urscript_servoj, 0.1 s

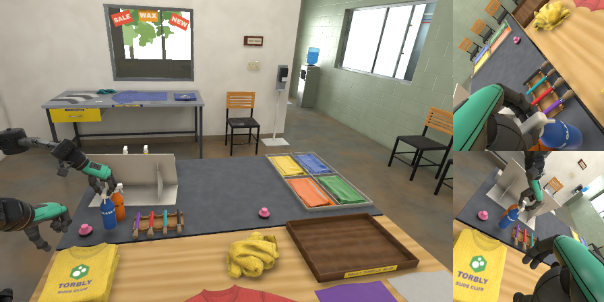R joints 67 107 -45 94 135 -77 -59, 392 -483 304, 15 4 -99, 63 76 13, 44, tips 15 17 124, 24 76 126, 6 77 125, -10 40 66, -21 39 60. L joints 102 -10 -84 58 61 -75 43, 575 -182 211, 5 13 -99, -91 42 0, 12, tips 16 -35 123, 24 -62 125, 6 -62 124, -10 -43 56, -22 -42 51. Torso joints 244. Base. Camera 421 -1167 806, 55 72 -41, 80 -59 4
servoj([1.1715, 1.8696, -0.7836, 1.6428, 2.3573, -1.3445, -1.0367]) # right
rq_move(138) # right
set_thumb([0.015, 0.017, 0.124]) # right
set_index([0.024, 0.076, 0.126]) # right
set_middle([0.006, 0.077, 0.125]) # right
set_ring([-0.010, 0.040, 0.066]) # right
set_little([-0.021, 0.039, 0.060]) # right
servoj([1.7821, -0.1736, -1.4736, 1.0118, 1.0621, -1.3031, 0.7561]) # left
rq_move(223) # left
set_thumb([0.016, -0.035, 0.123]) # left
set_index([0.024, -0.062, 0.125]) # left
set_middle([0.006, -0.062, 0.124]) # left
set_ring([-0.010, -0.043, 0.056]) # left
set_little([-0.022, -0.042, 0.051]) # left
set_torso([0.244])
set_base([0.000, 0.000, 0.0000])

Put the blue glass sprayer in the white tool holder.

servoj([1.1721, 1.8710, -0.7846, 1.6438, 2.3583, -1.3440, -1.0373]) # right
set_thumb([0.015, 0.018, 0.124]) # right
servoj([1.7832, -0.1737, -1.4728, 1.0121, 1.0627, -1.3051, 0.7556]) # left
rq_move(255) # left
set_thumb([0.019, -0.062, 0.110]) # left
set_index([0.021, -0.048, 0.119]) # left
set_middle([0.005, -0.049, 0.118]) # left
set_ring([-0.010, -0.044, 0.055]) # left
set_base([0.000, 0.000, 0.0001])
